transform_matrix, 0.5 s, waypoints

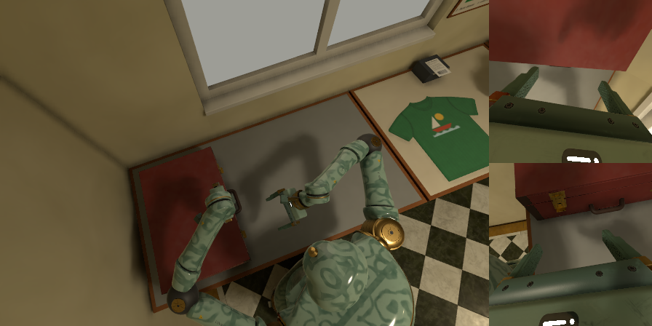R 433 -40 176, 29 59 -75, 93 -35 9, 110. L 590 88 246, 33 -12 -94, 87 -34 35, 110. Base. Camera 318 132 1110, 35 -22 -91, -66 -75 -7
right matrix: 0.208 0.933 0.295 0.433 0.730 -0.348 0.588 -0.040 0.651 0.093 -0.753 0.176; gripper: 0.110
left matrix: 0.359 0.874 0.328 0.590 0.933 -0.338 -0.119 0.088 0.006 0.349 -0.937 0.246; gripper: 0.110
base: 0.000 0.000 0.000

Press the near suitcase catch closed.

right matrix: 0.210 0.932 0.296 0.433 0.734 -0.350 0.582 -0.044 0.646 0.095 -0.757 0.182
left matrix: 0.361 0.873 0.327 0.586 0.933 -0.339 -0.123 0.085 0.004 0.349 -0.937 0.250
